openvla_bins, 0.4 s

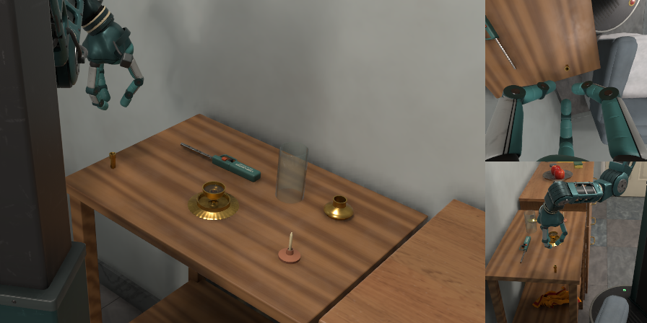R -266 -124 1454, -5 86 51, -100 -2 -6, 29, tips 0 -28 151, 17 10 150, -18 10 150. Base. Camera 812, 5 -86 -52

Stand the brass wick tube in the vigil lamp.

126 159 146 128 128 128 59 128 124 131 141 136 135 114 136 135 128 128 128
